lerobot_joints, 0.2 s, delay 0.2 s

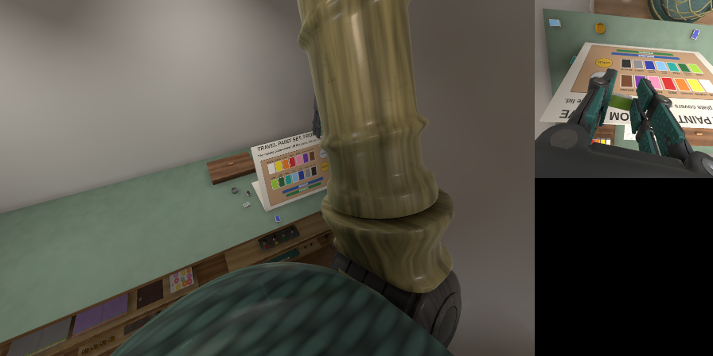R joints 145 2 -46 111 25 -53 142, 532 -585 305, -13 5 -99, 37 93 0, 29. Torso joints 659. Base. Head -33 48. Camera 116 -44 726, 56 -37 -74, -55 -83 0
{"j1.pos": 145.2, "j2.pos": 2.3, "j3.pos": -46.4, "j4.pos": 110.8, "j5.pos": 25.1, "j6.pos": -53.4, "j7.pos": 141.8, "grip.pos": 26, "t1.pos": 659.2, "forward.pos": 0.0, "left.pos": 0.0, "turn_left.pos": 0.0, "pan.pos": -33.5, "tilt.pos": 47.6}

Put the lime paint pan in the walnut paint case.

{"j1.pos": 142.3, "j2.pos": 7.3, "j3.pos": -39.8, "j4.pos": 96.1, "j5.pos": 15.1, "j6.pos": -56.9, "j7.pos": 124.6, "grip.pos": 19, "t1.pos": 658.6, "forward.pos": 0.0, "left.pos": 0.0, "turn_left.pos": 0.0, "pan.pos": -33.4, "tilt.pos": 47.6}
